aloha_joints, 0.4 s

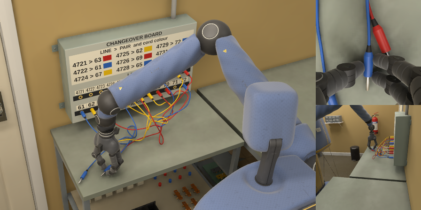R joints 116 0 -126 96 -51 21 -25, 732 144 22, 1 1 -100, -86 -51 -2, 11, tips 0 -17 177, 15 16 178, -15 16 178. Torso joints 596. Base. Camera -484 616 1312, 69 -40 -60, -48 -88 3
[2.021, 0.005, -2.204, 1.678, -0.890, 0.366, -0.444, 0.07, 0.000, -0.017, 0.177, 0.015, 0.016, 0.178, -0.015, 0.016, 0.178, 0.596, 0.000, 0.000, 0.000]

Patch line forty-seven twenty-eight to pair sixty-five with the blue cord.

[2.016, 0.004, -2.209, 1.678, -0.887, 0.357, -0.445, 0.00, 0.000, -0.006, 0.173, 0.015, 0.008, 0.175, -0.015, 0.008, 0.175, 0.595, 0.000, 0.000, 0.000]
